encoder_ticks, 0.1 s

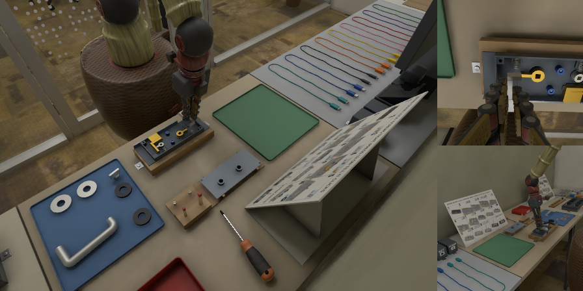R joints 15 0 36 109 -2 48 -6, 396 -105 916, -22 3 -98, -13 -99 -1, 6. Torso joints 190. Base. Camera 826 -517 1479, -39 50 -77, 80 60 -1
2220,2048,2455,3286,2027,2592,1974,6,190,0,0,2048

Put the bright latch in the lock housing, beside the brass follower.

2235,2054,2463,3290,2020,2579,1986,0,190,0,0,2048
